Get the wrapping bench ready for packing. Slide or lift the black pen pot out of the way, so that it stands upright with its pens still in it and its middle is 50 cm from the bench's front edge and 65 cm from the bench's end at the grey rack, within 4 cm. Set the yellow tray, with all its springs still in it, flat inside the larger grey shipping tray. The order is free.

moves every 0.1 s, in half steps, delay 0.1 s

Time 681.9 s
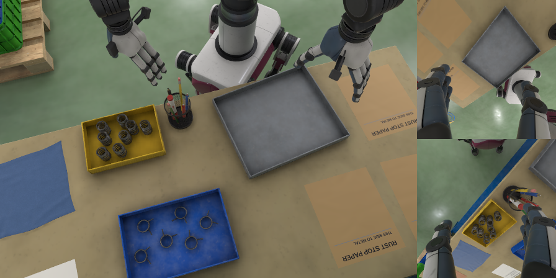C567 R441681382500600500587500451126t500425645i523574647m500574647r477574647e417604455 L561658355500600500413500549126t500576645i523426647m500426647r477426647e526584425

hold
R493496503 L498506498498502502500
R482490509 L495518495493506505500t500499500i500501500m500501500r500501500e500500500
R473484516 L491534494488510510500e498500500
R466482519 L487550492481514515500e500500498
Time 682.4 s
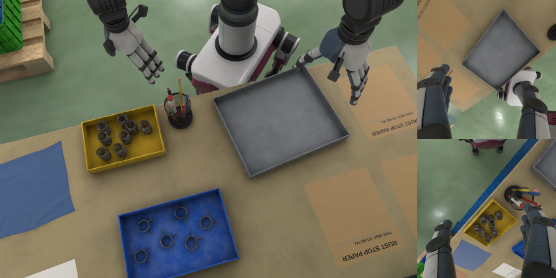C567 R438679383500600500587500451126t500425645i523574647m500574647r477574647e416603457 L560661355497600497414499552126t500575645i523427647m500427647r477427647e526584425

R464480520 L484562487477516518500t500497501i500501500m500501500r500501500e509498495
R464478522 L482568485476518522500t500499500e518498487
R466480521 L480570484476520524500t500497501i500501501m500501501r500501501e530494481
R471484515 L478568486474520522500t500494502i500503501m500503501r500503501e539494476
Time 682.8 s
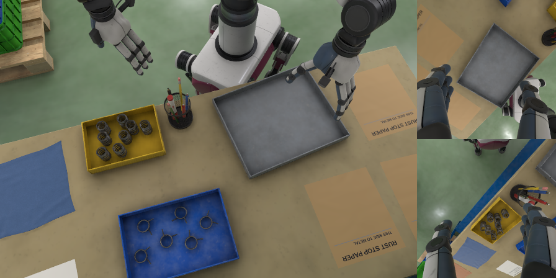C567 R431675387500600500587500451126t500425645i523574647m500574647r477574647e411601462 L557674351482597483422497562126t500573645i523428647m500428647r477428647e528584424

R482488509 L473568491474520522500t500499500i500501500m500501500r500501500e545494473
L466566498474520524500t500495502i500503501m500503501r500503501e548498466
L455564504475520526500t500501499i500499499m500499499r500499499e544504459
L447560511477520527500t500495502i500502501m500502501r500502501e529514452
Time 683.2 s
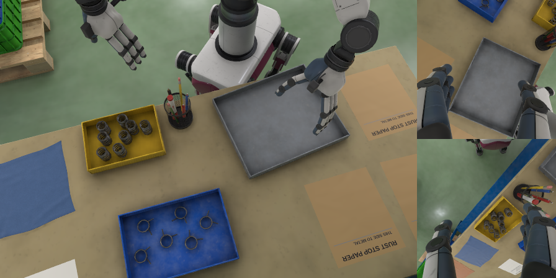C567 R427673389500600500587500451126t500425645i523574647m500574647r477574647e409601465 L550688350463588470432497574122t500570647i523430648m500430648r477430648e537583417

L438558518479520527500t500501498i500501499m500501499r500501499e506528444
L427554524479520527500t500497501i500502501m500502501r500502501e476544439
L418550531481520529500t500490502i500505501m500505501r500505501e452556437
R500500502 L410544537483520530500t500500499i500500499m500500499r500500499e453558441
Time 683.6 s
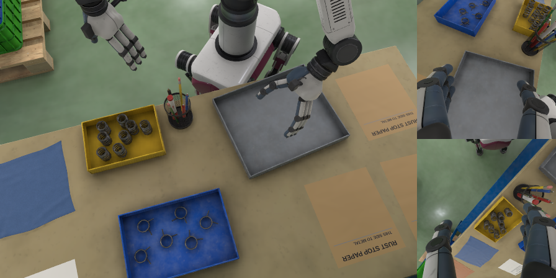C567 R428673389500600500587500451126t500425645i523574647m500574647r477574647e409601465 L535699354443574465444497583119t500568647i523431648m500431648r477431648e538589406

L405542543483520530500t500494501i500503501m500503501r500503501e475550445
L403538546485520528500t500504497i500500498m500500498r500500498
L403536546487520528500t500500499i500501500m500501500r500501500
L403536546487520528500t500493501i500504501m500504501r500504501
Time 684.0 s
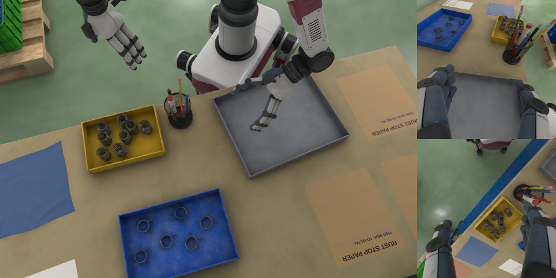C567 R428673389500600500587500451126t500425645i523574647m500574647r477574647e409601465 L515708363425557467457497590112t500564647i523434647m500434647r477434647e531600395

L407534545487518528500t500501500i500499500m500499500r500499500e481570448
L412532542487518526500t500497500i500502500m500502500r500502500
L427526534490514523500t500505498i500500499m500500499r500500499
L449518524493510515500t500499499i500499499m500499499r500499499
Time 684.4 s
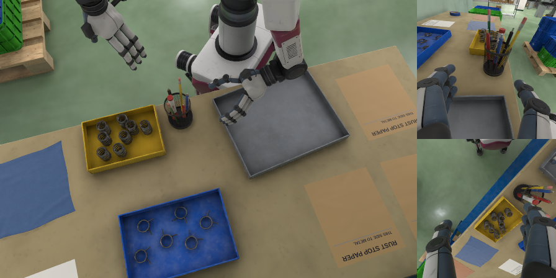C567 R427673389500600500587500451126t500425645i523574647m500574647r477574647e409601465 L496715372413540472470499595109t500562647i523436648m500436648r477436648e527613385

L471510513496506510500t500493500i500502500m500502500r500502500
L486504508t500502499i500500499m500500499r500500499
L496500501500502502500
Lt500506499
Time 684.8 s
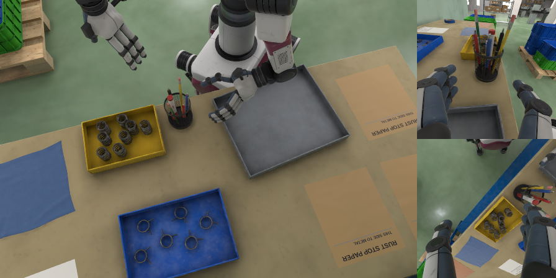C567 R427673389500600500587500451126t500425645i523574647m500574647r477574647e409601465 L491716374410534474473500596107t500561646i523437647m500437647r477437647e525619382

L500500500i500499500m500499500r500499500
L496500499t500501500i500501500m500501500r500501500
L481502495i500501500m500501500r500501500
L463506490t500499500i500501500m500501500r500501500
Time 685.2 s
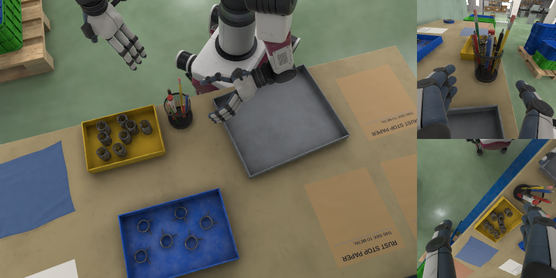C567 R427673389500600500587500451126t500425645i523574647m500574647r477574647e409601465 L490716374410534475473500596111t500565645i523436647m500436647r477436647e525619382

L445512487t500495501i500502501m500502501r500502501
L432516482t500496500i500503500m500503500r500503500
L426516479t500495501i500503501m500503501r500503501
L428514482t500489502i500506501m500506501r500506501e462512518
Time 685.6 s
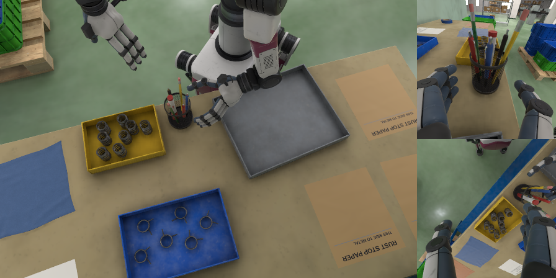C567 R427673389500600500587500451126t500425645i523574647m500574647r477574647e409601465 L478719371409534475474500596105t500562646i523439647m500439647r477439647e521620384

L444510484t500499500i500501500m500501500r500501500
L459508489t500493500i500504500m500504500r500504500
L481502495t500504498i500499499m500499499r500499499
Lt500497500i500502500m500502500r500502500
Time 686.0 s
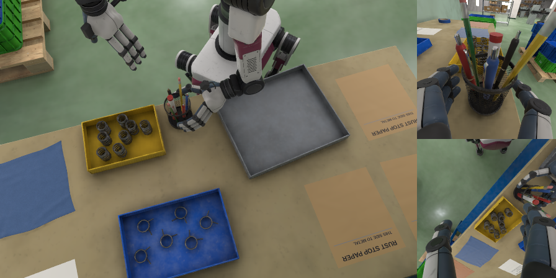C567 R427673389500600500587500451126t500425645i523574647m500574647r477574647e409601465 L467721368409534475473500596096t500556646i523443647m500443647r477443647e515622387

L500500500t500505498i500498499m500498499r500498499
Lt500498499i500504499m500504499r500504499
Lt500490500i500511500m500511500r500511500
Lt500489500i500512500m500512500r500512500
Lt500491500i500513500m500513500r500513500
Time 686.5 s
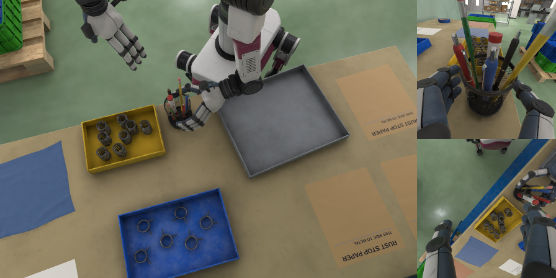C567 R427673389500600500587500451126t500425645i523574647m500574647r477574647e409601465 L467721368409534475473500596087t500553645i523449647m500449647r477449647e514622387

Lt500494500i500512500m500512500r500512500
Lt500501500i500512500m500501500r500512500
Lt500499500i500501500m500502500r500501500
Lt500486500i500503500m500506500r500504500
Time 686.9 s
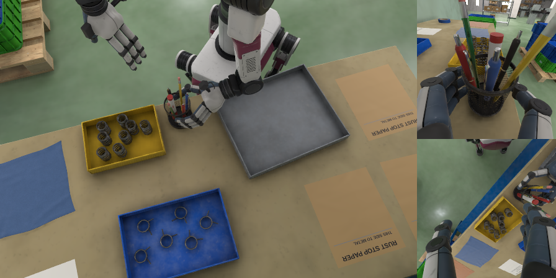C567 R427673389500600500587500451126t500425645i523574647m500574647r477574647e409601465 L467721368409534475473500596076t500551645i523459647m500457647r477458647e514622387

Lt500473498i500507499m500513499r500508499
Lt500473497i500510499m500513499r500511499
L500498500t500470495i500516498m500519498r500517498
L500486500
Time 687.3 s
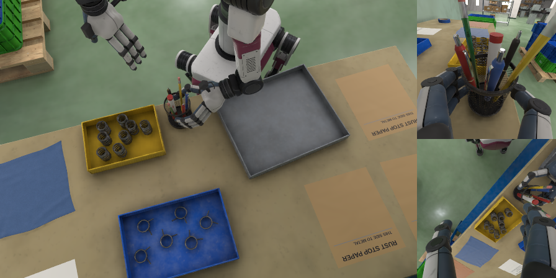C567 R427673389500600500587500451126t500425645i523574647m500574647r477574647e409601465 L467721368409534475473500596074t500548645i523459647m500457647r477458647e514622387

L500472500
L500456500t500472496
L500446500
L500454500
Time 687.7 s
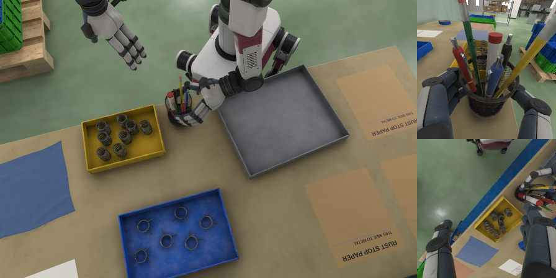C567 R427673389500600500587500451126t500425645i523574647m500574647r477574647e409601465 L467716368410534475473500596072t500547645i523461647m500457647r477458647e516617389

L500468500
L500484500
hold
hold
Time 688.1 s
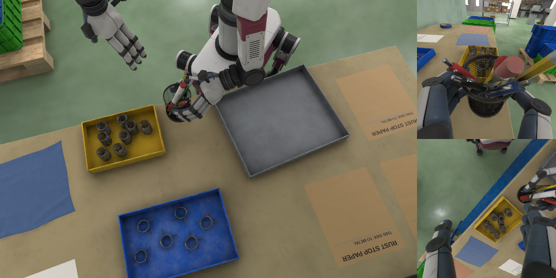C567 R427673389500600500587500451126t500425645i523574647m500574647r477574647e409601465 L467709368410534475473500596072t500547645i523461647m500457647r477458647e518610393

L503500496
L511500486500498500500
L522498469500494500500
L535496449500490500500
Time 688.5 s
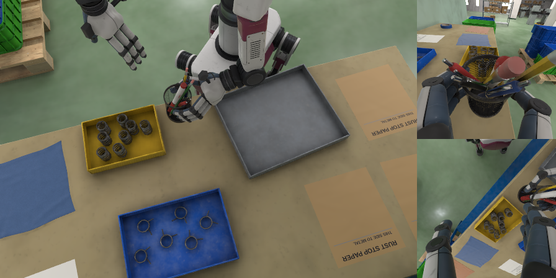C567 R427673389500600500587500451126t500425645i523574647m500574647r477574647e409601465 L468709366410534474473500596072t500547645i523461647m500457647r477458647e519610393

L548496431500486498500
L559496417500484498500
L564496412502482498500e536504478
L564496410502482498500
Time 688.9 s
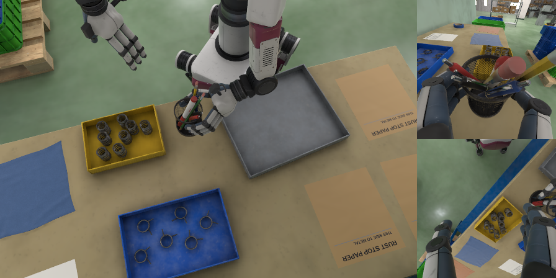C567 R427673389500600500587500451126t500425645i523574647m500574647r477574647e409601465 L477708353413535467464500593072t500547645i523461647m500457647r477458647e526610388

R500500500 L562496409500482498500
L564498410500482498500
L564496410500482498500
L564494412500482498500
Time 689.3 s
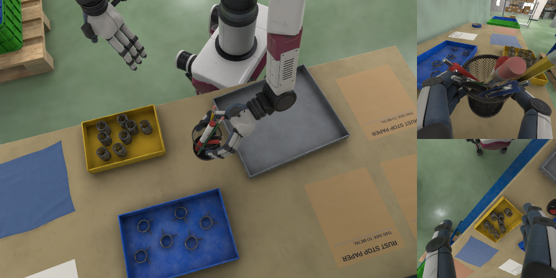C567 R427673389500600500587500451126t500425645i523574647m500574647r477574647e409601465 L491708333418536456453499588072t500547645i523461647m500457647r477458647e534611384

L564494412500482498500e525514482
L564494410500482498500e525514482
L562496409500482498500e529516483
L562496409500480498500e530520481
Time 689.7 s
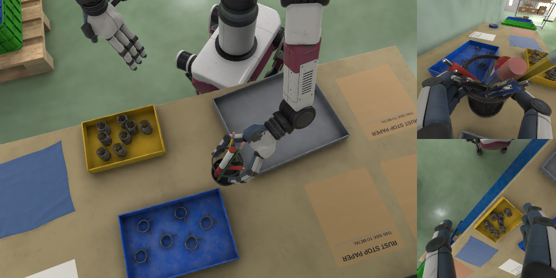C567 R427673389500600500587500451126t500425645i523574647m500574647r477574647e409601465 L505707314424538447443499582072t500547645i523461647m500457647r477458647e541614380

L564494412500480498500e523522482
L564494412500482498500
L564496410500482498500
L560498411500482498500
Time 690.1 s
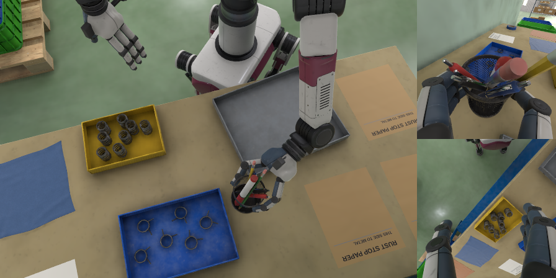C567 R427673389500600500587500451126t500425645i523574647m500574647r477574647e409601465 L518706295432539438433499574072t500547645i523461647m500457647r477458647e547618375

L559504417500482498500
L548522431500484498500
L533542451500488500500
L517556474e499556480
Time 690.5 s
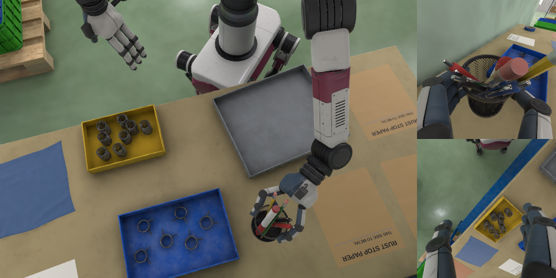C567 R427673389500600500587500451126t500425645i523574647m500574647r477574647e409601465 L531708277440540431425500566072t500547645i523461647m500457647r477458647e552626371

L505558493
L498548502
L498532502t500479498i500511499m500515499r500513499
L500516500t500493500i500504500m500505500r500504500
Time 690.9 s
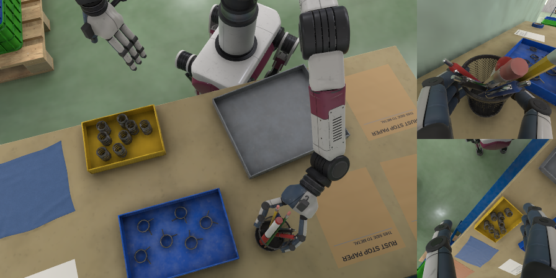C567 R427673389500600500587500451126t500425645i523574647m500574647r477574647e409601465 L533719274441540430423499564072t500547645i523461647m500457647r477458647e553637367

Lt500501500i500499500m500499500r500499500
Lt500502500i500498500m500498500r500498500
Lt500502500i500497500m500497500r500497500
Lt500503500i500496500m500496500r500496500
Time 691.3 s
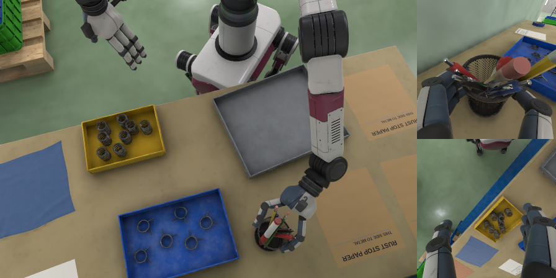C567 R427673389500600500587500451126t500425645i523574647m500574647r477574647e409601465 L533721274442540429423500564076t500550645i523459647m500456647r477457647e553639367

Lt500513500i500485500m500488500r500487500
Lt500513500i500484500m500488500r500487500
Lt500507500
hold
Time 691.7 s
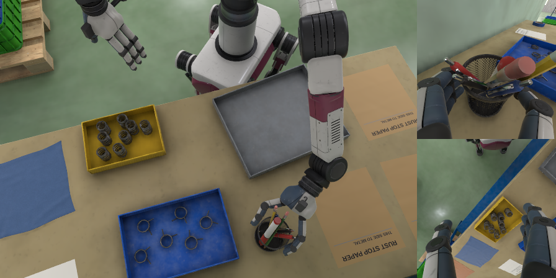C567 R427673389500600500587500451126t500425645i523574647m500574647r477574647e409601465 L533721274442540429423500564094t500558645i523447647m500446647r477446647e553639367

hold
hold
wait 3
L508494514m500499500
L520488528t500501500i500499500m500498500r500498500
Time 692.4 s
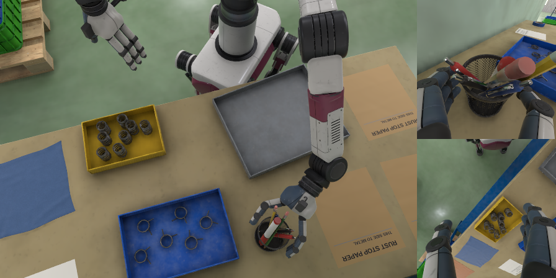C567 R427673389500600500587500451126t500425645i523574647m500574647r477574647e409601465 L533721274442540429423500564099t500560645i523442647m500443647r477443647e553638367

L537478545
L551470559t500502500i500498500
L557466573e525438522
L551464582504500501500t500499500i500499500m500499500r500499500e520434528
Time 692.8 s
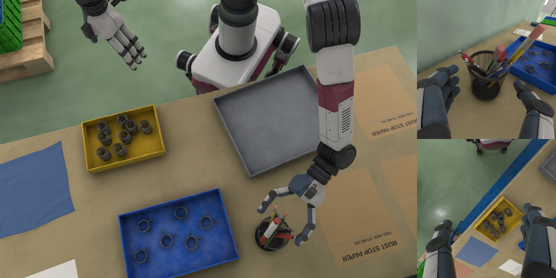C567 R427673389500600500587500451126t500425645i523574647m500574647r477574647e409601465 L540717283442540429423500563102t500560645i523441647m500441647r477441647e557630369

L523466589512496502500t500495500i500502500m500501500r500501500e506428534
L489472589519494505500t500496500m500502500r500502500e483428540
L448484578527490507500t500496500i500504500m500504500r500504500e463436540
L418496563533488508500i500504500m500508500r500507500e447446540
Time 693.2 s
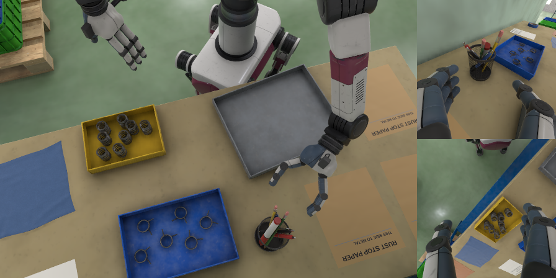C567 R428673389500600500587500451126t500425645i523574647m500574647r477574647e409601465 L545710301443544430421494560099t500558645i523442647m500441647r477441647e558616376

L403500554535488508500t500498500i500504500m500504500r500504500
L402500552535488508500t500494500i500508500m500507500r500507500
L402502550535488506500t500491500i500510500m500504500r500504500
L402502548534488506500t500491500i500507500m500508500r500507500
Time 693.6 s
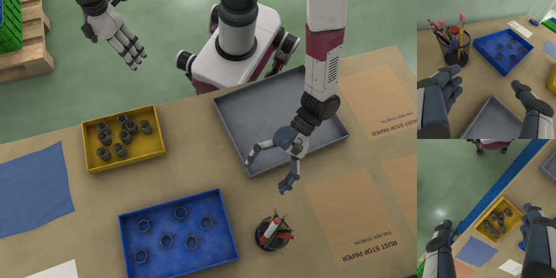C567 R428673389500600500587500451126t500425645i523574647m500574647r477574647e409601465 L527710313447557437416476549090t500555645i523447647m500448647r477447647e547606384

L402502550533488508500t500492500i500504500m500504500r500509500
L404502551533488508500t500493500i500508500m500507500
L404502551535488508500t500494500i500505500m500510500r500509500
L404504549535488508500t500493500i500508500m500508500r500508500
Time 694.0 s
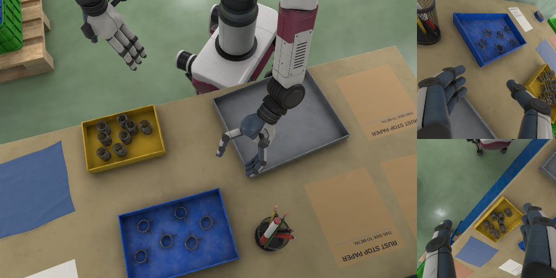C567 R427673389500600500587500451126t500425645i523574647m500574647r477574647e409601465 L506711324449568447414461533074t500546645i523455647m500454647r477456647e538600391

L404502549533488508500t500493500r500505500
L402502548533488508500t500490500i500508500m500508500r500508500
L402502548533488508500t500489500m500505500r500505500
L404502549533488508500t500492500i500508500m500508500r500509500
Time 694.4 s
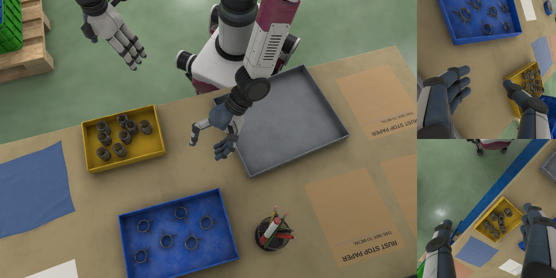C567 R427673389500600500587500451126t500425645i523574647m500574647r477574647e409601465 L486711335450577460414451514058t500539645i523463647m500463647r477464647e538599393

L404502549533488508500t500494500i500506500r500506500
L407502547533488510500t500494500i500509500m500509500r500506500
L411504544531488509500t500494500i500506500m500506500r500506500
L422504539529490507500t500494500i500506500m500506500r500506500e491538472
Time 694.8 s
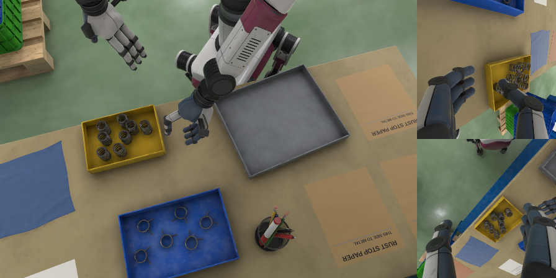C567 R427673389500600500587500451126t500425645i523574647m500574647r477574647e409601465 L466712345448582474417445493042t500531645i523471647m500471647r477472647e541604386

L440502530521492506500t500494500i500506500m500506500r500506500e489530480
L460500522513496504500t500496499i500502499m500503499r500502499e494520487
L480500511508498503500t500489496i500506498m500506498r500506498
Lt500496498i500502499m500502499r500503499
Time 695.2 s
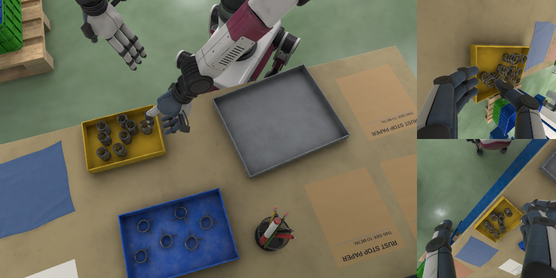C567 R427673389500600500587500451126t500425645i523574647m500574647r477574647e409601465 L452713352447583484420444479029t500524645i523478647m500478647r477478647e538611382

Lt500492497i500505499m500505499r500505499
Lt500503502i500500501m500500501r500499501
Lt500499500r500500501
L500508500t500504502m500498501r500498501
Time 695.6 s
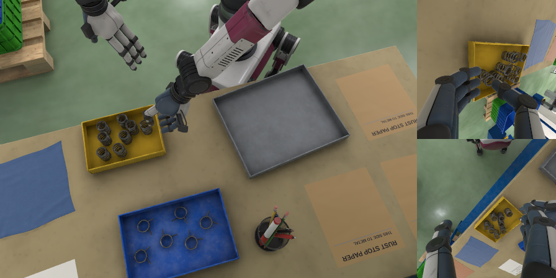C567 R427673389500600500587500451126t500425645i523574647m500574647r477574647e409601465 L452713352446583485420444478020t500519643i523481646m500481646r477482646e539611382

L500522500
L500536500
L500548500
L500554500
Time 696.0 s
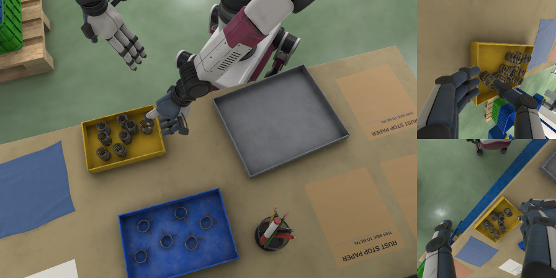C567 R427673389500600500587500451126t500425645i523574647m500574647r477574647e409601465 L451719352446583485420444478023t500521645i523480647m500480647r477480647e535615380

L500552500
L500542500
L500532500
L500520500
